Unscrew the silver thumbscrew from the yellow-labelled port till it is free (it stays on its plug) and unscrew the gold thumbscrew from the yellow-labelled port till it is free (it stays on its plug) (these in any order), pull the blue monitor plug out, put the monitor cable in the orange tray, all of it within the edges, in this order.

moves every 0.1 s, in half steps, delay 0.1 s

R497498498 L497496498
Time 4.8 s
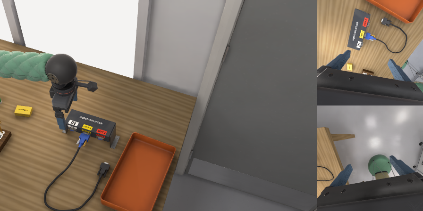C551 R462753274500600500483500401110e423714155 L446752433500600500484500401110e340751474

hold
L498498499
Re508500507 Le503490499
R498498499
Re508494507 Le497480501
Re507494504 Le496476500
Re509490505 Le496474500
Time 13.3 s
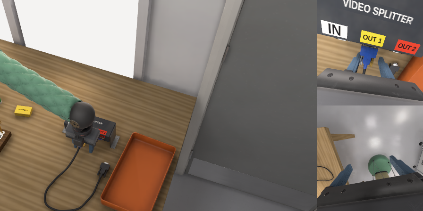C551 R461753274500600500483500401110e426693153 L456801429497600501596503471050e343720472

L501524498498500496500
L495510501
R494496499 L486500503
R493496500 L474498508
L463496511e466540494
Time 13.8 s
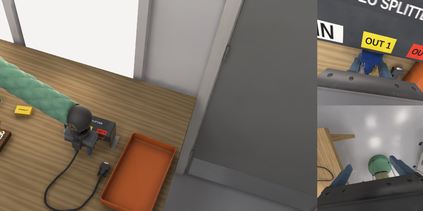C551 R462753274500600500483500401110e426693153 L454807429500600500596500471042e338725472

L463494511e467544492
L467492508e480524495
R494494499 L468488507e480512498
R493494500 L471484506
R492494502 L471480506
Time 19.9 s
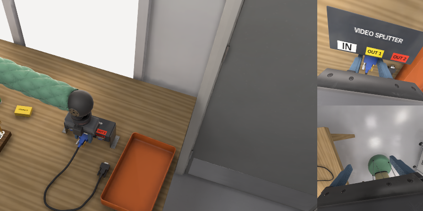C551 R461753274500600500483500401110e426693153 L455796436500600500596500471042e334730471

L496496500500500500464
R497496498
hold
hold
hold
L493496496
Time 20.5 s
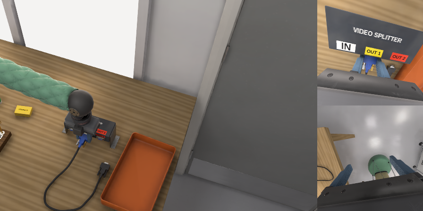C551 R462753274500600500483500401110e426693153 L456796436501600499596499471034e333731471

L492496490
L489496484
L486496477
R498496496 L483496471e517480503
L486494473
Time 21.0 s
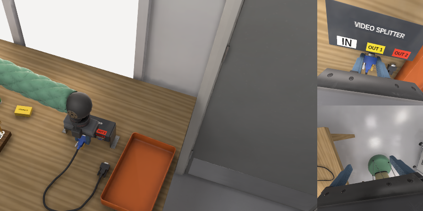C551 R462753274500600500483500401110e426693153 L454796433500600500596500471034e333731471

L493496484
L498498496500500500500
hold
L498496499
hold
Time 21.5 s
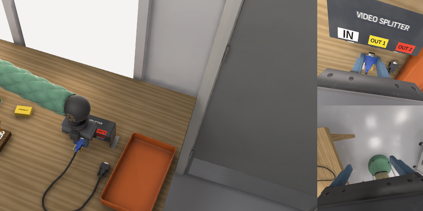C551 R462753275500600500483500401110e426693153 L453796431500600500596500471034e333730471

hold
L498496496
L500496496
L500496496
hold
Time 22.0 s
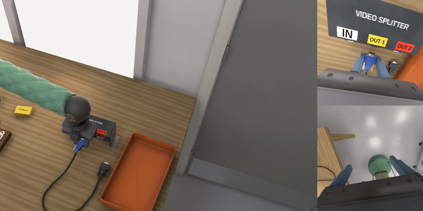C551 R462753274500600500483500401110e426693153 L454796430500600500596500471034e334729471

R497498498
hold
L497484498
L498460499
L502434501
L507412509
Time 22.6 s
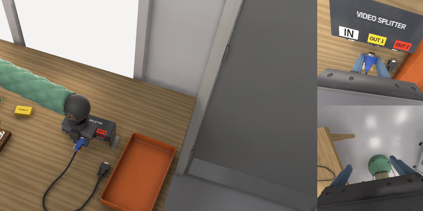C551 R462753274500600500483500401110e426693153 L454793430500600500596500471034e334730471

L515398518e526476504
L521394524e535466504
L522400525e537466504
L524398526e540464503
L525396529e542456504
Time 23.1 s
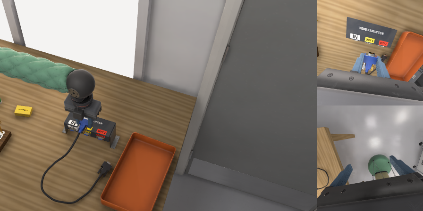C551 R462753274500600500483500401110e426693153 L458767436500600500596500471034e338727472

L525398529
L524398526
L523398523
L523396521
L519396516
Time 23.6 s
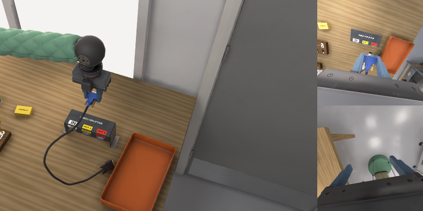C551 R462753274500600500483500401110e426693153 L466739444500600500596500471034e347718472

L518396513
L517392510
L515392507
L514394504
L516394505
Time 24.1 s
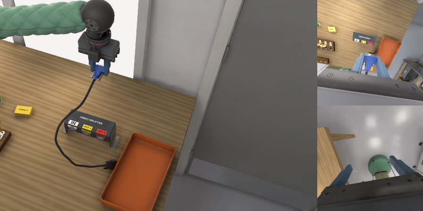C551 R462753274500600500483500401110e426693153 L472711448500600500596500471034e356704472

L523394504
L533402503500502500500
L548408506
L558424509501502498500
L560446508501504498500
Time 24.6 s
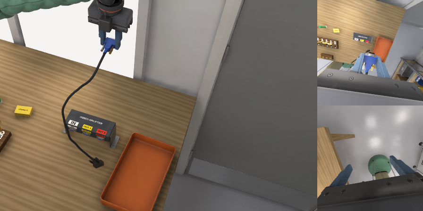C551 R462753274500600500483500401110e426693153 L481684450500600499595500470034e367683467

L559466510
L561480511500502500500
L561494511501502498500
L562510509501504498500
L560526508
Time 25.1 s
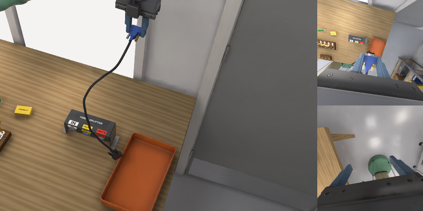C551 R462753274500600500483500401110e426693153 L499676453500600500595500468034e379665459

L560546508501502498500e562490467
L562562509501504498500e563502468
L563574512
L555580510500502500500
L543588507
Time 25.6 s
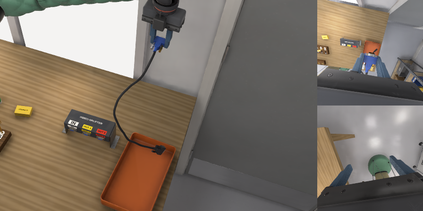C551 R462753274500600500483500401110e426693153 L515688456500600500594500465034e392662452

L526588499499502497500
L509586489
L497582482e516520496
L495578478e519512492
L496578476
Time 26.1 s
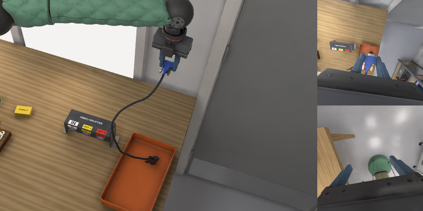C551 R462753274500600500483500401110e426693153 L524715456500600500593500464034e396667452

L497580475
L498580476
L497576477e531504484
L496570479e529502483
L497552482
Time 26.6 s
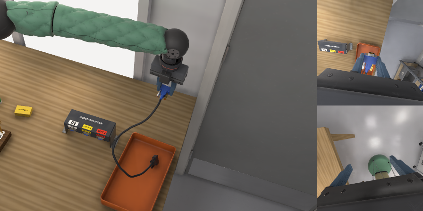C551 R462753274500600500483500401110e426693153 L525738449500600500593500464034e397671452

L496536488
L495512492
L495500497
hold
hold
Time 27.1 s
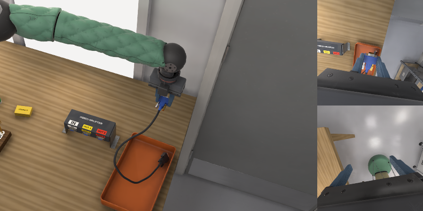C551 R462753274500600500483500401110e426693153 L525747447501600500593500464034e397672452

hold
hold
L493520491e528490480
L489548484e528492480
L486570477
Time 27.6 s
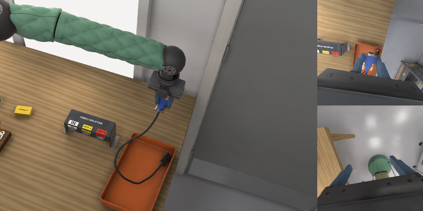C551 R462753274500600500483500401110e426693153 L524752446500600500593500464034e398671452

L486584473e536508479
L484594472499498502500e542506474
L486590473e544512473
L483594474e550508467
L484594476e551510465
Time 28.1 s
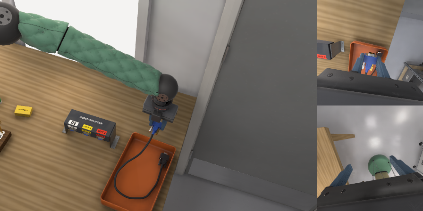C551 R462753274500600500483500401110e426693153 L521777439499600500593501464034e402672449

L483590483e547516468
L477592488e547520468
L477576496e538526476
L479562499
L487544502
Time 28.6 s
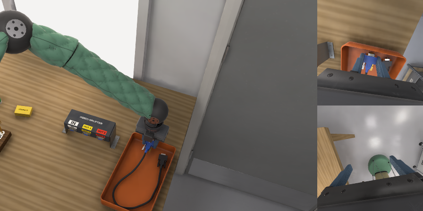C551 R462753274500600500483500401110e426693153 L517802436499600500593501465034e410674444

L495526501e533516476
L496510500
hold
L497494498
hold
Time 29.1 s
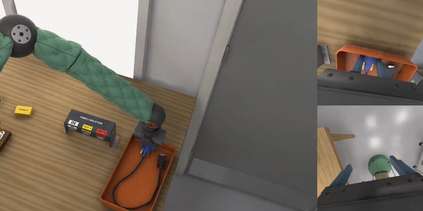C551 R462753274500600500483500401110e426693153 L516808436499600499593500464034e413676442

L497494498501500498515
hold
hold
hold
L497492501500500500504
L497476501
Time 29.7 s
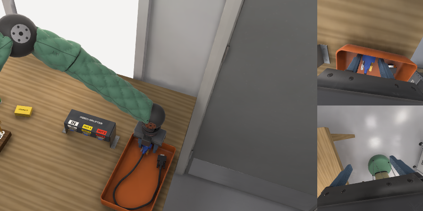C551 R462753274500600500483500401110e426693153 L516808436500600500593500464049e413676442

L497454498
L497424498
L496404500
L497404498
L497416498
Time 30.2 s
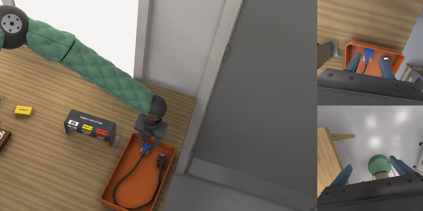C551 R462753274500600500483500401110e426693153 L516794436500600500593500464053e407670445

L498440499
L497466501
hold
L497492498
hold
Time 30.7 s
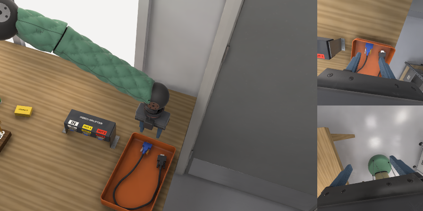C551 R462753274500600500483500401110e426693153 L516781436500600500593500464053e402666447

hold
hold
L496496500
hold
hold
hold
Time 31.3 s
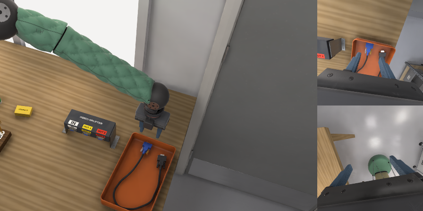C551 R462753274500600500483500401110e426693153 L516781436500600500593500464053e402665447

hold
hold
hold
hold
hold
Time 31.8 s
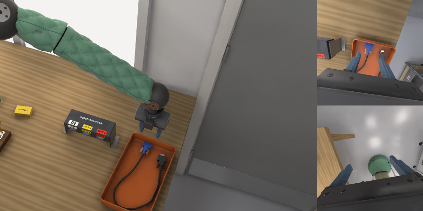C551 R462753274500600500483500401110e426693153 L516781436500600500593500464053e402665447

hold
hold
hold
hold
hold
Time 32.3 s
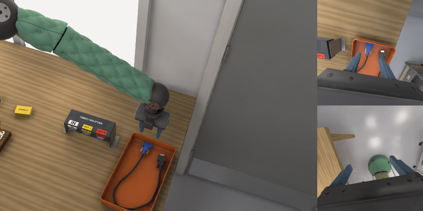C551 R462753274500600500483500401110e426693153 L516781436500600500593500464053e402665447

done
